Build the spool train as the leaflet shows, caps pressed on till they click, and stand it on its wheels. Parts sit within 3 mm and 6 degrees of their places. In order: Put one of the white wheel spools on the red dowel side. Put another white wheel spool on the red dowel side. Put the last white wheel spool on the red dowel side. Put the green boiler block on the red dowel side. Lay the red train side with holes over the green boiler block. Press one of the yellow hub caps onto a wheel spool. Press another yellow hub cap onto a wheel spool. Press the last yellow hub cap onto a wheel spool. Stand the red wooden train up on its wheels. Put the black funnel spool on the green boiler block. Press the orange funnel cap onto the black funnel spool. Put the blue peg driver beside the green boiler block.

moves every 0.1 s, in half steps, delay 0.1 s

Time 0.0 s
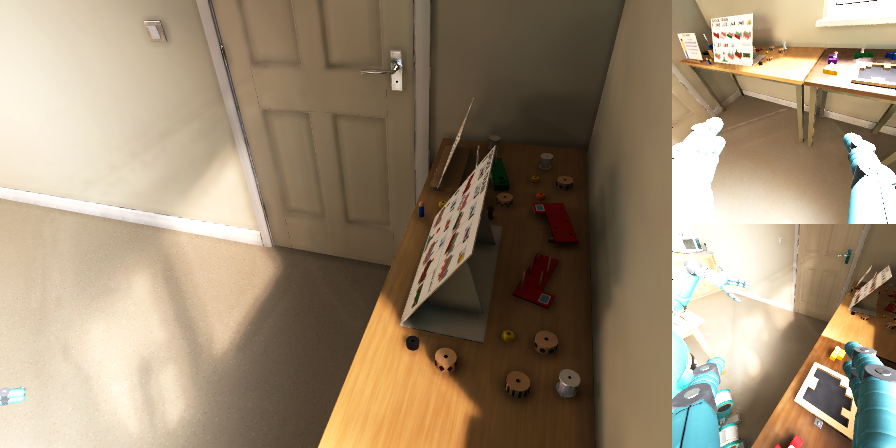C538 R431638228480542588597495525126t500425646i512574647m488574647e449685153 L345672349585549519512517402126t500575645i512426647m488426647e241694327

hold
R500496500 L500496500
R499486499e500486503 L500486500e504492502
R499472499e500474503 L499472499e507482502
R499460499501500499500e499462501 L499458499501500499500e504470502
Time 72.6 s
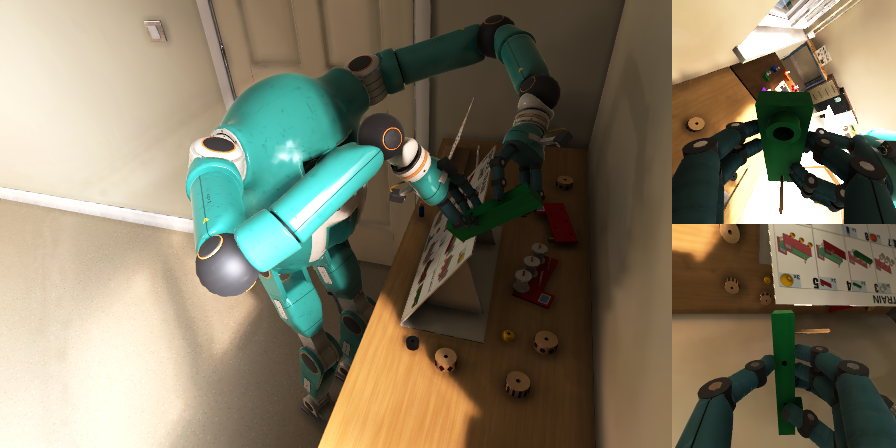C538 R546631422565576508511480598016t500484645i512517646m488516647e448615381 L563627422461543419435425491043t500530646i512469647m488470647e584599544

Lt500508500i500492500m500492500
Lt500508500m500494500
Li500497500
hold
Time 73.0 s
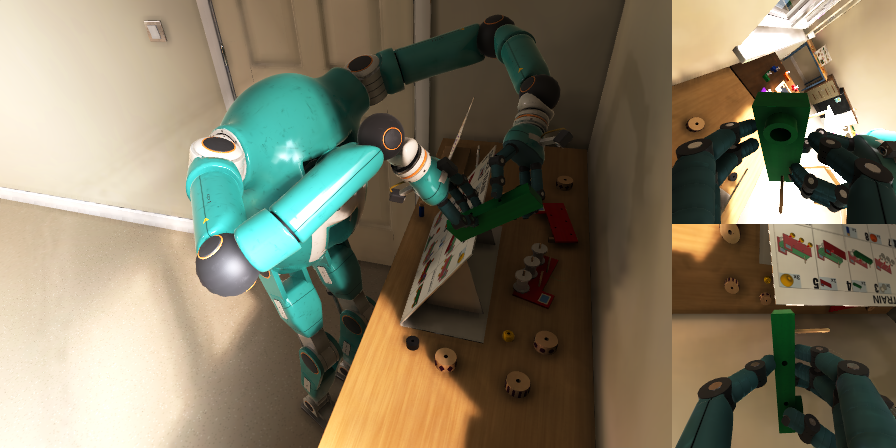C538 R546631422565576508511481598016t500484645i512517646m488516647e448615381 L563627422461543419435425491056t500536645i512463647m488463647e583599544

hold
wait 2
L508490517
L518480537
L528470557502498499500
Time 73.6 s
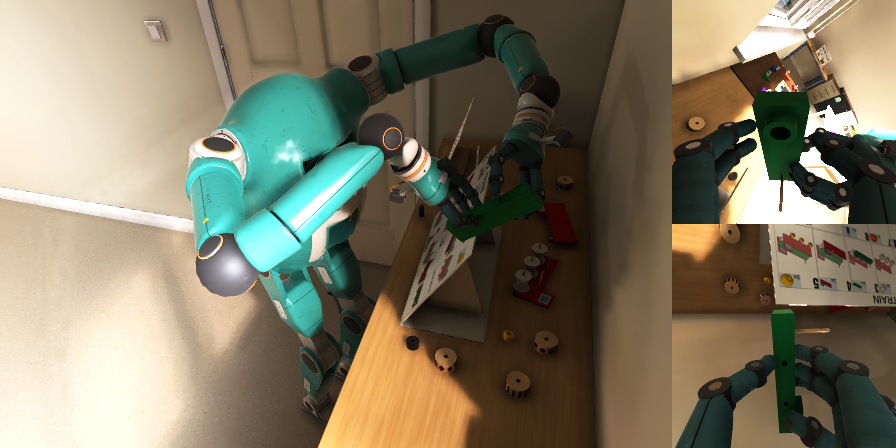C538 R546631421565576508511480598016t500484645i512517646m488516647e448615381 L564626423461544419435425491059t500539645i512462647m488462647e583598545

L528468564505498494500
L513480548518496481500
L498498524533492467500
L491504512540490460500
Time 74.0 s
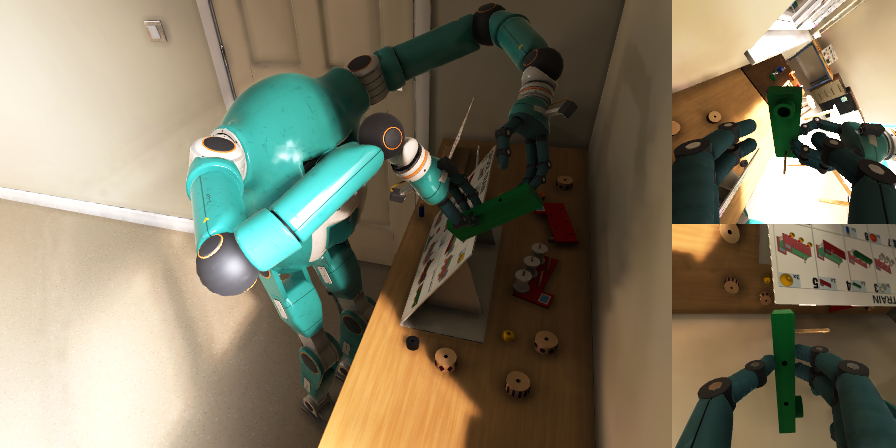C538 R546631422565576508510481598016t500484645i512517646m488516647e448615381 L569621435466550421430430486060t500539645i512462647m488462647e581593555

R496500495498500501500 L489506508540488457500e463414465
R485496486490496503500 L490506510540486457500e457414457
R469492476482490506500 L492504509539486458500
R454490462470484510500 L490506507535488461500
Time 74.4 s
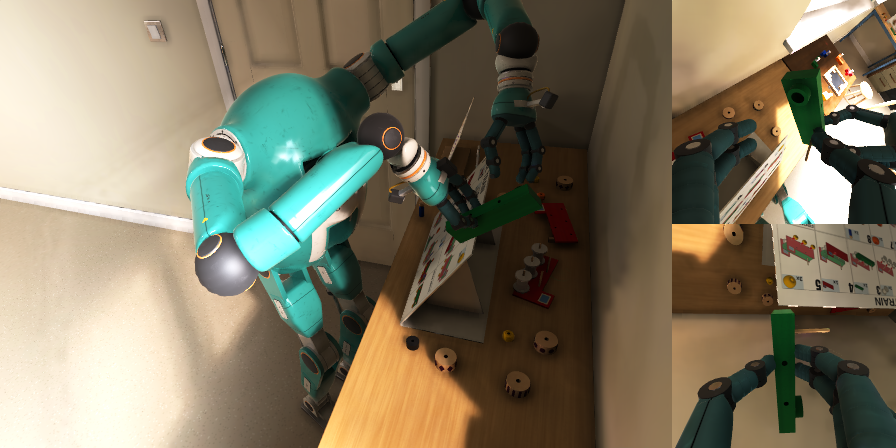C538 R545631420564577506510484598016t500484645i512517646m488516647e448614381 L567622438492578438416461462060t500539645i512462647m488462647e574575548

R445490451461478515500 L489508506531490464500
R444488450459472519500 L492506506524492472500
R444490452459472521500 L495504506517494480500
R445490454457472523500 L495502504510498490500
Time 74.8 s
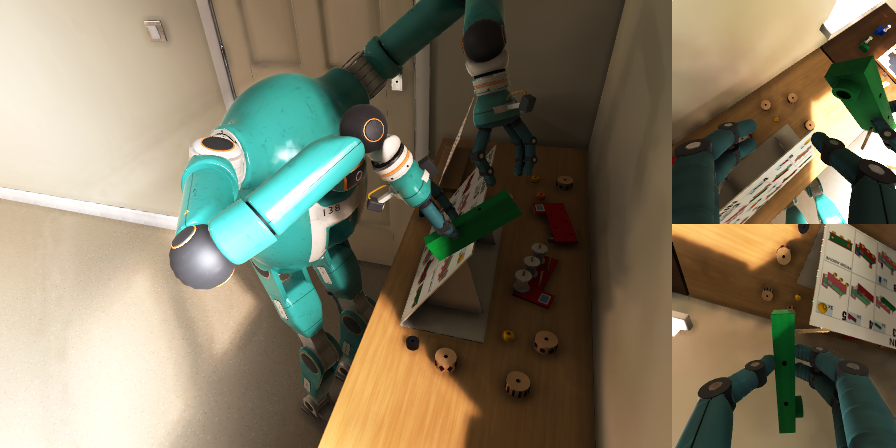C538 R534629411556583495494509599016t500484645i512517646m488517647e440608380 L566624440518589457413493450060t500539645i512462647m488462647e566565538

R445490454458470524500e470466503
R449488456463472523500 L500502500
R450490457470478520500 L500500500500500500500
R459494466479484516500 L500502500
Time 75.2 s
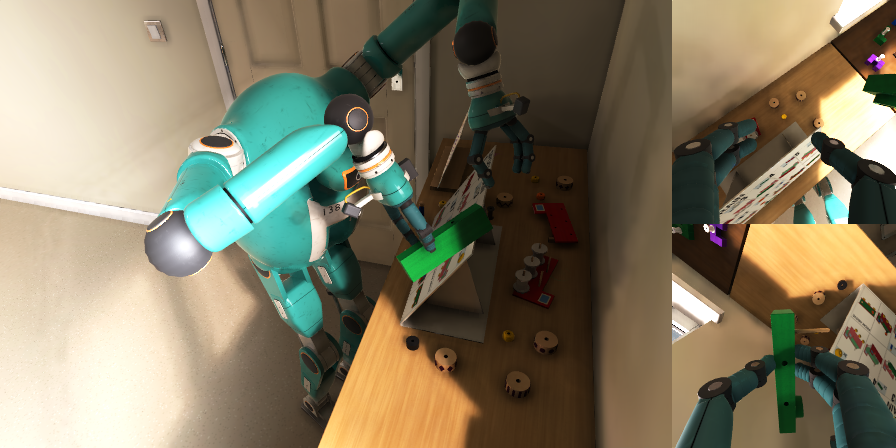C538 R521627401544588480470536588016t500484645i512517646m488517647e434602380 L565624440522590461414499449060t500539645i512462647m488462647e564563536

R469494473486488511500
R485496486492494506500
hold
R500500500
